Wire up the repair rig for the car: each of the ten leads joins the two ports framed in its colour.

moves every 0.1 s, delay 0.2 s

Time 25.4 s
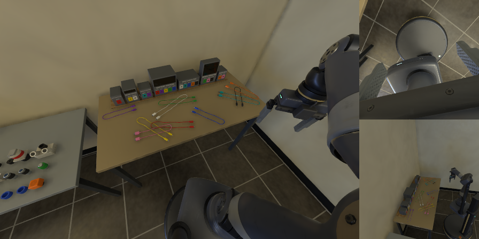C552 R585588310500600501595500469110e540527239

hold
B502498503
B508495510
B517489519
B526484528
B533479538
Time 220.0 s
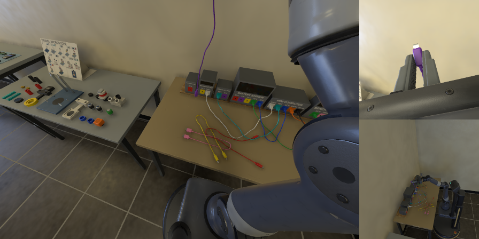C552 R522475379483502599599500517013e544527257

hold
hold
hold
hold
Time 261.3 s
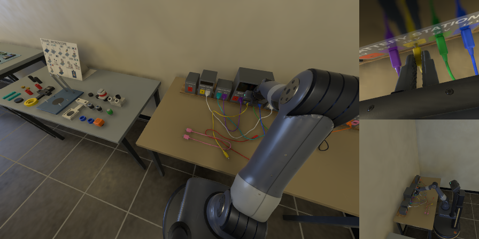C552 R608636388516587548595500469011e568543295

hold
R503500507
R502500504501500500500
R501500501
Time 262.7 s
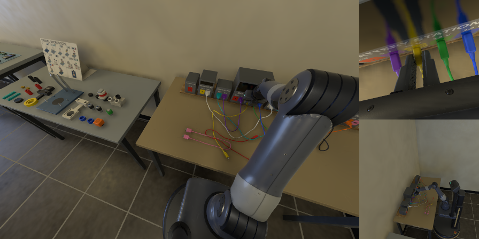C552 R608636388516586548595500469020e568543294

R499495497
R498488494
R495482485500503500500
R489480474500507501500
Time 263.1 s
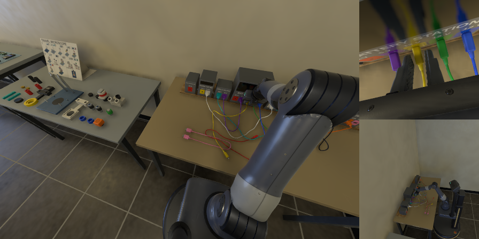C552 R608634387516586548595500469020e567542293

R484483468500514501500
R482490467500523500500
R480496467500529499505
R480498469500531500500
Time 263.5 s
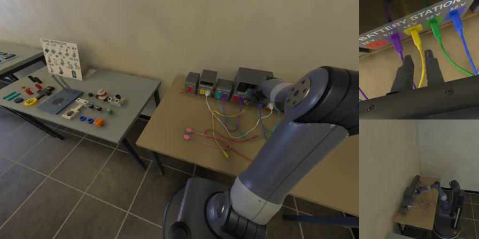C552 R602627375525587544586501449020e560534282

R481499469500532500500
R481499468500532500500
R481499469500531500500
R480500468500531500500
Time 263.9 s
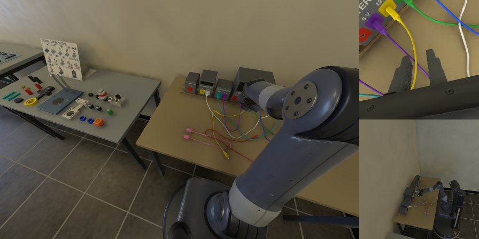C552 R594627363541586530559500419025e552531276

R479500468500531500500
R479500468500532501500
R478500468500532501500
R478500468500532500500
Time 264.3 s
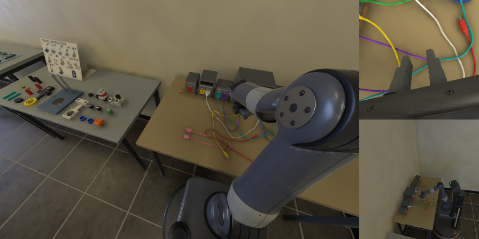C552 R585627349550586509517500401025e548530274

R477500467500532500500
R477500467500531501500
R476500468500531501500
R476501468500532500500
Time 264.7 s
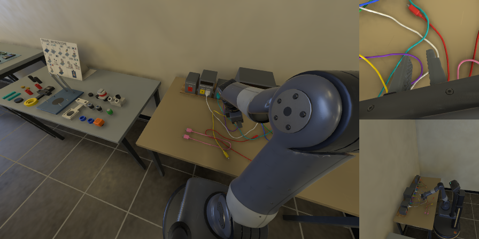C552 R575627335548586485470501405025e546530273

R476503468500532500500
R476505467500532501500
R478509469500529501500
R481515469500526501500
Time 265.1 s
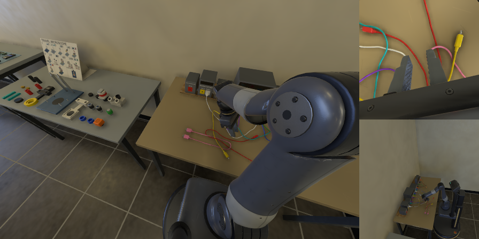C552 R564628321536587466430501429025e545530272

R487518475500519500500
R495518483500509500500
R500513491500503501500
R501506496
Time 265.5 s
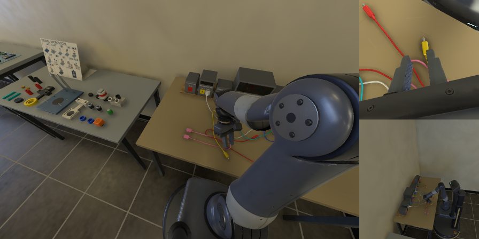C552 R557635310522587456410501456025e545530272

R500501499500500500500
R500500500
hold
hold
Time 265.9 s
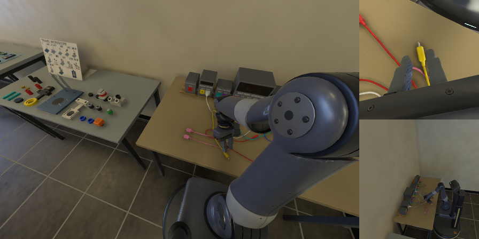C552 R557637308521587455410500457025e545530273

hold
R501500500
hold
R501500500
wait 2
R502508497500503500500
R502516495500505500500
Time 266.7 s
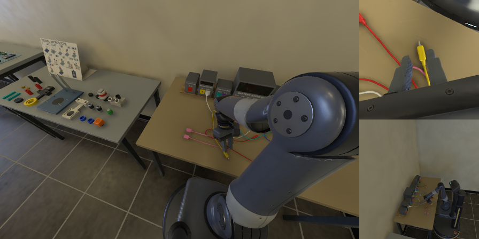C552 R557638309521587455410500457025e545530273

R502518496
R501516497500501500500
R501512498
R501509499
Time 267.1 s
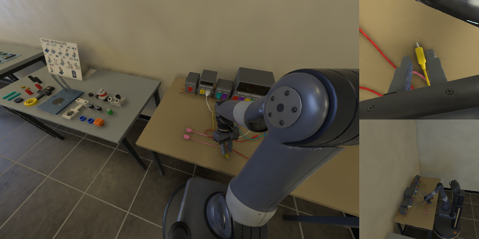C552 R558645307519587454408500461025e546531278

hold
R500502499
R500500499500500500475
hold
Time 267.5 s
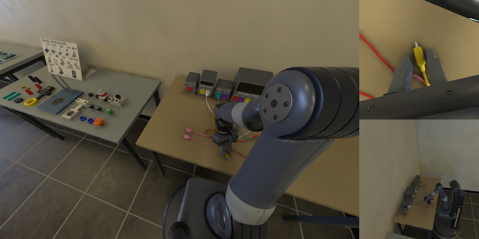C552 R558647307519587454408500461025e546532280

hold
hold
hold
R501494500
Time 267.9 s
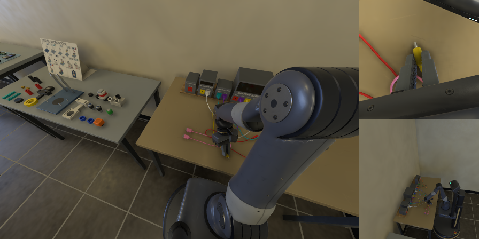C552 R558647307519587454408500461011e546532280

R501487500
R500480500
R500477499
R500484499
hold
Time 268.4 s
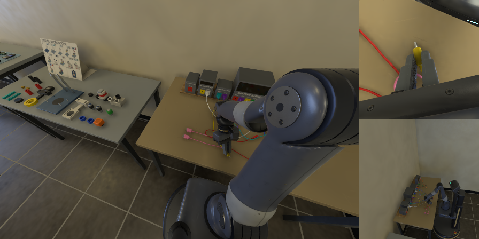C552 R558641307519587454408500461011e546530274

hold
hold
R500492501
R499482502500499500500
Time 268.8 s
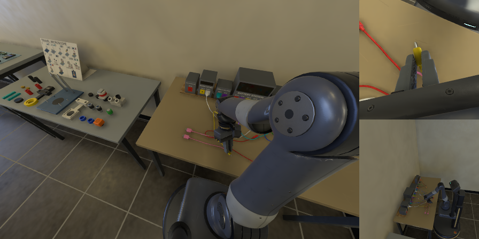C552 R558638307519587454408500461011e546530273

R498470504500494500500
R497461507500489500500
R497452510500481500500
R497448514499474500500
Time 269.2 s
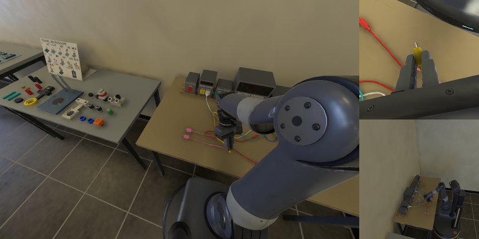C552 R557626309523587456412500453011e545528265

R495448520499471500500
R493450526499470500500
R492456533500469500500
R490461539500469500500
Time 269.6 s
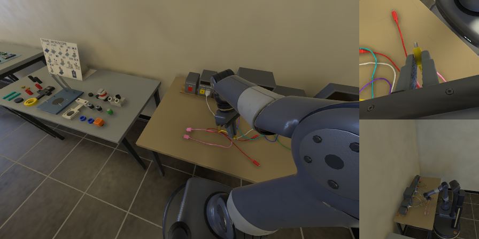C552 R555606316537587467434500425011e544527257

R488471546500470500500
R487480552500470500500
R487490556500469500500
R486499556500469500500
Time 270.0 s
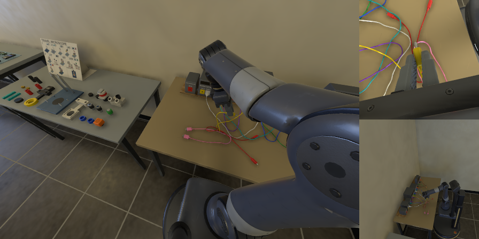C552 R550591334548587487474500403011e541528263

R486506556500469500500
R485512556500469500500
R484520553501469501500
R483529547501469501500
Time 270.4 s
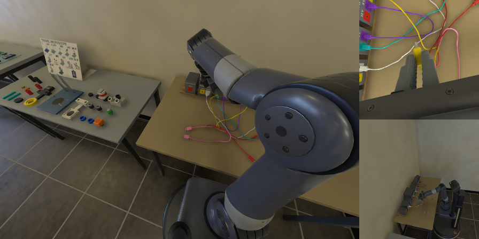C552 R543592361549586512525499403011e538531274

R484539537501469501500
R486547528500469501500
R489550523500469501500
R491552523500469501500
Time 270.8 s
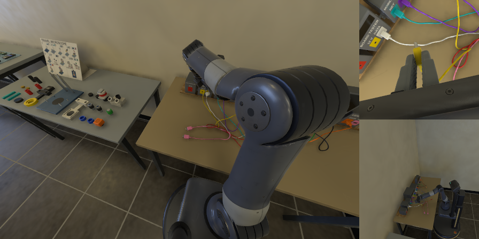C552 R537605377540586530561499421011e536533281

R496549528501471501500
R502544533500473501500
R508535536500480501500
R511526536501489501500
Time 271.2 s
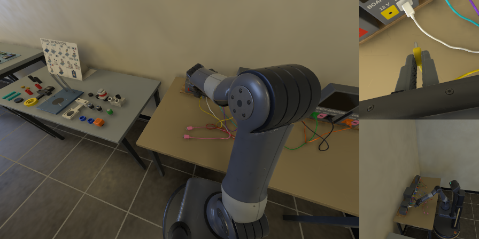C552 R534628391521587545592499460011e536538291

R510516529501495501500
R508508520
R505503510
hold
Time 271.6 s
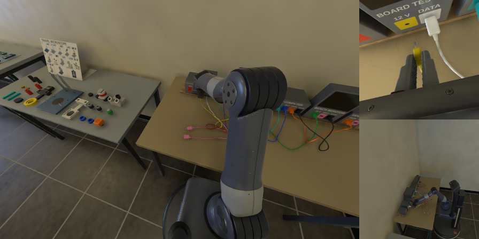C552 R538636404515586548595500470011e538545302

hold
hold
hold
hold
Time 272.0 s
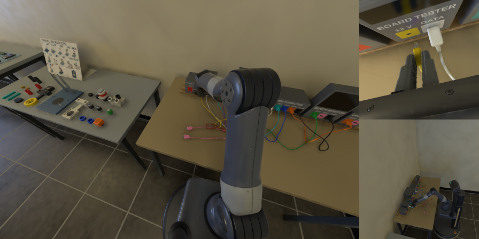C552 R538636405515586548595500470011e538546303

R500498498
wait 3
R500499505
R499499510500501500500
R500499509
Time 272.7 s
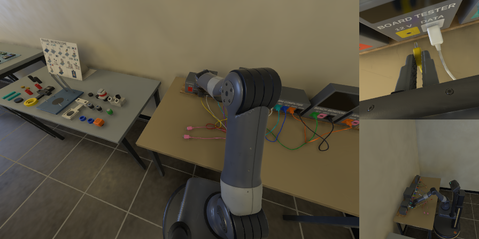C552 R538636406515586548595500470011e538546304

R501499505
R502498503
R502499504
R503499507
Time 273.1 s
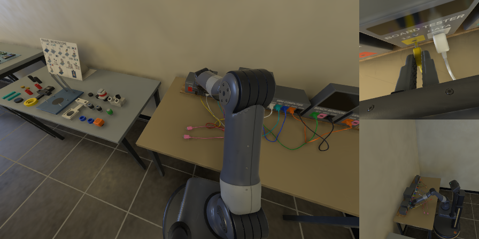C552 R538636409516587548595500469011e538548306

R504500510
R505501511502500500500
R505501511
R504501509
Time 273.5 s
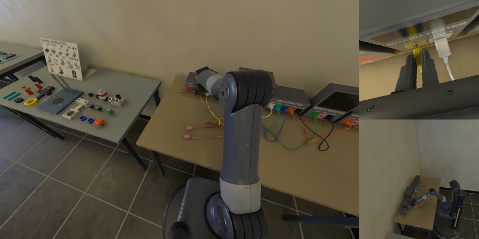C552 R538635411515587547595500469011e539550308

R503501507502500499500
R503500505501500499500
R502500502501500500500
R501500500
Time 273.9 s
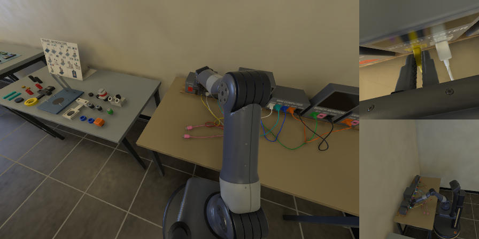C552 R539635412516587547595500469011e538550309

R501500498
R501500498500500500500
hold
hold
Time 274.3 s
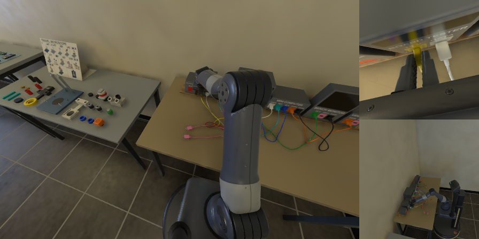C552 R538635411515586548595500469011e538549307

R501500498500500500510
R501500498500500500509
hold
hold
hold
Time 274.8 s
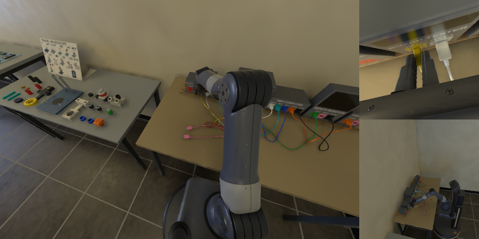C552 R538635411515586548595500470011e538549307

hold
hold
hold
R500498499
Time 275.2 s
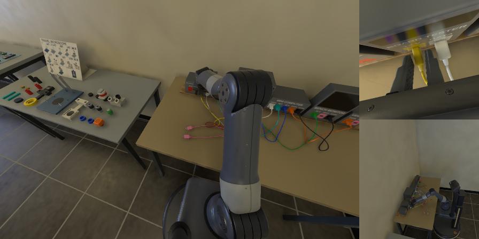C552 R538636411515587548595500469020e538549307

R499492496
R498485491
R495481481500498500500
R492480470500494500500
R489485460500484500500
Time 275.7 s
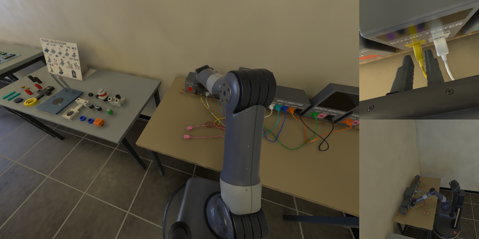C552 R537631407515587548596500470020e538546303

R487493454500476500514
R486497451499472500500
R486498450499470500500
R486499451499470501500
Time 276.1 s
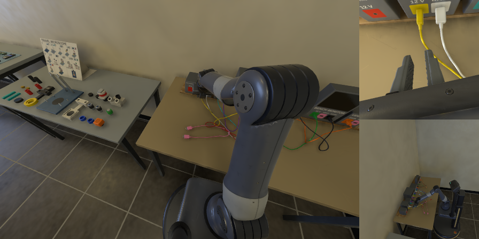C552 R530627386497587550600499508033e541535286

R486499451500471501500
R486500450500470501500
R486499450499470500500
R486500451499470500500
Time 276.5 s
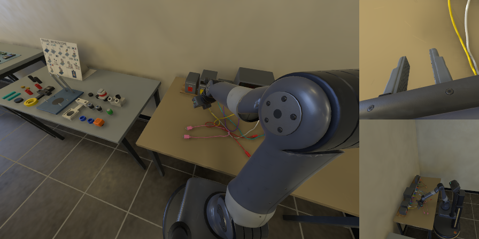C552 R525627367477586545589500545034e543529271

R486500449499470500500
R486502449499470501500
R485505450499470501500
R485512457499475500500
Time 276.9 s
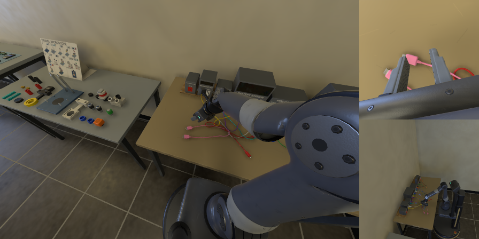C552 R518627346461586531561500579034e545527260

R485517466499480500500
R488518480499488500500
R492517492
R496510498500499500500
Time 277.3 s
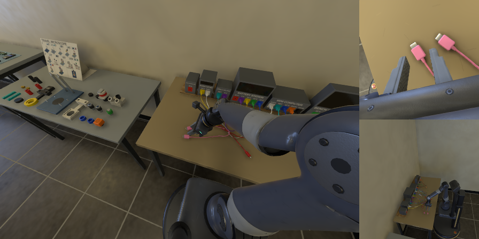C552 R512634331453587518536500593034e544527258

hold
R501500500
hold
R501500500500499500500
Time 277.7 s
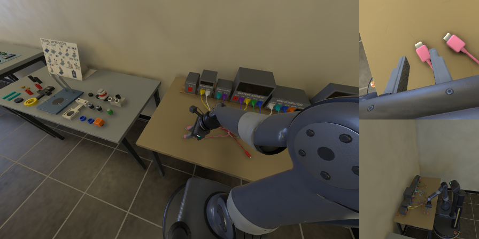C552 R511637331453587517535500594034e544527261

R500504501500493501500
R499509503500486501500
R499511504499482500500
R499511503500483500500
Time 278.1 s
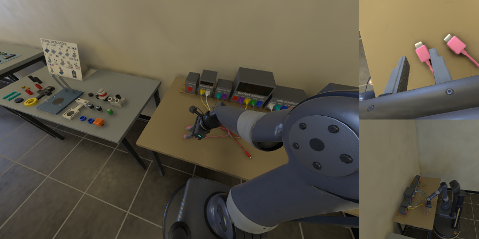C552 R511639332451586512525500597034e544528266

R499513501500490500500
R499514499500496500500
R499512499
R500508499
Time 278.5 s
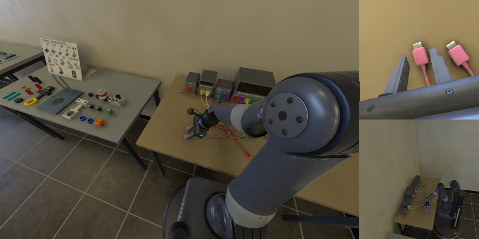C552 R510644332450587504508500600034e543530275

R501504500
R501501500
hold
R501500499500500500466
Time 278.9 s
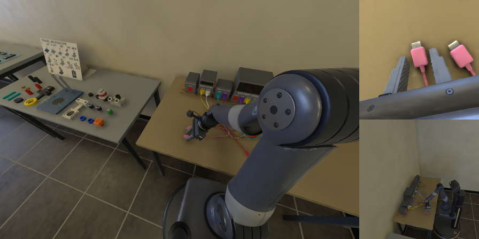C552 R510647333450587504508500600034e543531277

hold
hold
hold
R500499499
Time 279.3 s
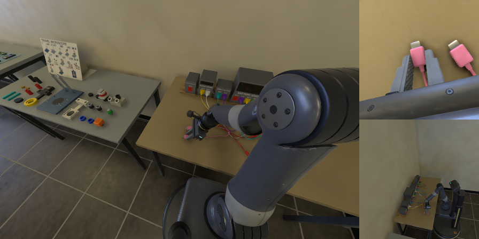C552 R510647332450587504508500600020e543531277

R500493500
R500487500
R501480500
R501477500
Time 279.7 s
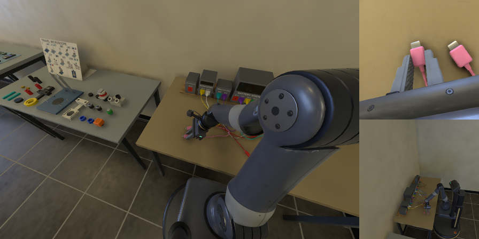C552 R510643332450587504508500600020e543530275

R501484500
R500494499
hold
hold
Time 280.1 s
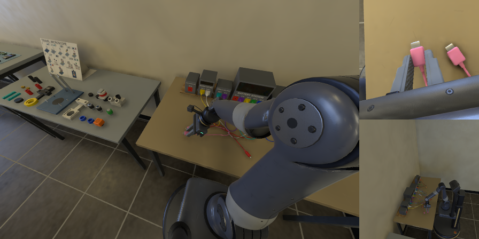C552 R510638332450587504508500600020e544529270

hold
hold
R501501500
hold
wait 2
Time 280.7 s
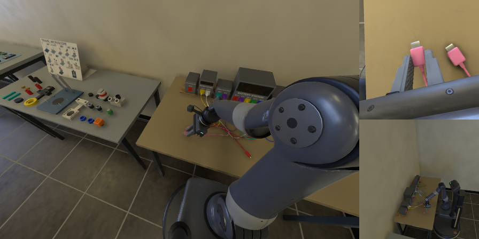C552 R510638333450587504508500600020e544529270

R504492502500503500500
R508484506501506501500
R513474510501511501500
R517465513500516501500
R522456516500521501500
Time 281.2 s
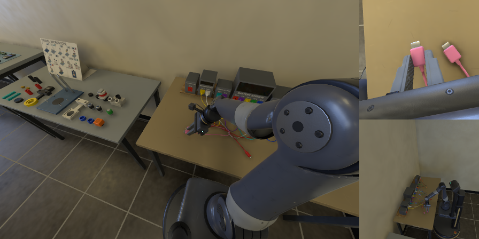C552 R513632335450586509517500598020e545528265

R525450519501525501500
R525448518501527501500
R524447518501527502500
R524446517501527502500
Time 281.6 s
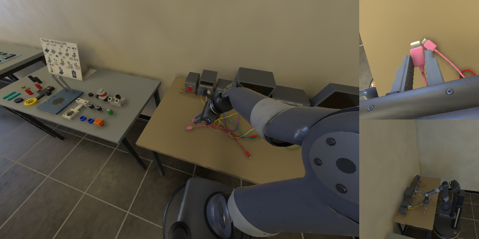C552 R522614342454585524546500589020e545526251

R523446517502527501500
R522445515503525501500
R520443514504523503500
R518442512506520504500
